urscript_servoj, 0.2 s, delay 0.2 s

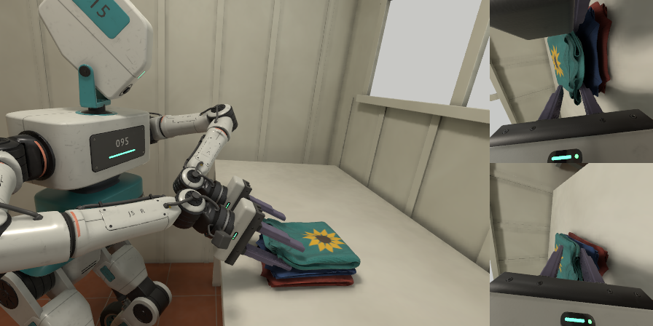R joints 89 41 -96 106 30 -42 -21, 648 -65 73, 80 40 -44, -39 -20 -90, 42. L joints 106 1 -114 95 49 -99 33, 588 55 73, 81 40 -44, -39 -19 -90, 42. Torso joints 203. Base. Camera 669 -593 434, -26 92 -29, 95 30 9
servoj([1.5557, 0.7171, -1.6807, 1.8491, 0.5240, -0.7275, -0.3697]) # right
rq_move(172) # right
servoj([1.8536, 0.0096, -1.9942, 1.6625, 0.8611, -1.7269, 0.5737]) # left
rq_move(172) # left
set_torso([0.203])
set_base([0.000, 0.000, 0.0000])

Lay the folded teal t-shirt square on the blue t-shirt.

servoj([1.5593, 0.7226, -1.6798, 1.8596, 0.5267, -0.7330, -0.3706]) # right
servoj([1.8543, 0.0079, -1.9888, 1.6667, 0.8621, -1.7326, 0.5791]) # left
set_base([0.000, 0.000, 0.0001])
